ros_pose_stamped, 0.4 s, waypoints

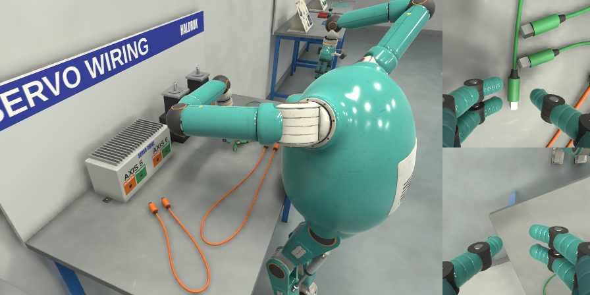R 266 -467 196, 1 1 -100, 0 100 1, 27, tips 0 -22 145, 12 21 147, -12 21 147. L 387 35 51, -19 -13 -97, -75 -62 23, 27, tips 0 23 146, 12 -21 147, -12 -21 147. Base. Camera -248 824 699, 55 -61 -57, -75 -66 0
right_pose: {position: {x: 0.2664, y: -0.4672, z: 0.1957}, orientation: {x: -0.001, y: 1.000, z: 0.004, w: 0.004}}
right_gripper: {position: 0.0266}
right_thumb: {thumb_x: 0.0000, thumb_y: -0.0225, thumb_z: 0.1454}
right_index: {index_x: 0.0115, index_y: 0.0212, index_z: 0.1466}
right_middle: {middle_x: -0.0115, middle_y: 0.0212, middle_z: 0.1466}
left_pose: {position: {x: 0.3874, y: 0.0349, z: 0.0509}, orientation: {x: 0.898, y: -0.425, z: -0.060, w: 0.100}}
left_gripper: {position: 0.0271}
left_thumb: {thumb_x: 0.0000, thumb_y: 0.0228, thumb_z: 0.1455}
left_index: {index_x: 0.0115, index_y: -0.0215, index_z: 0.1467}
left_middle: {middle_x: -0.0115, middle_y: -0.0214, middle_z: 0.1468}
base: {forward: 0.0000, left: 0.0000, turn_left: 0.000}

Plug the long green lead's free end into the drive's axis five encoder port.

right_pose: {position: {x: 0.2666, y: -0.4672, z: 0.1956}, orientation: {x: -0.001, y: 1.000, z: 0.004, w: 0.004}}
right_gripper: {position: 0.0265}
right_thumb: {thumb_x: 0.0000, thumb_y: -0.0224, thumb_z: 0.1454}
right_index: {index_x: 0.0115, index_y: 0.0212, index_z: 0.1469}
right_middle: {middle_x: -0.0115, middle_y: 0.0212, middle_z: 0.1469}
left_pose: {position: {x: 0.3889, y: 0.0370, z: 0.0332}, orientation: {x: 0.868, y: -0.420, z: -0.128, w: 0.230}}
left_gripper: {position: 0.0180}
left_thumb: {thumb_x: 0.0000, thumb_y: 0.0178, thumb_z: 0.1455}
left_index: {index_x: 0.0115, index_y: -0.0165, index_z: 0.1467}
left_middle: {middle_x: -0.0115, middle_y: -0.0164, middle_z: 0.1468}
base: {forward: 0.0001, left: -0.0001, turn_left: 0.000}
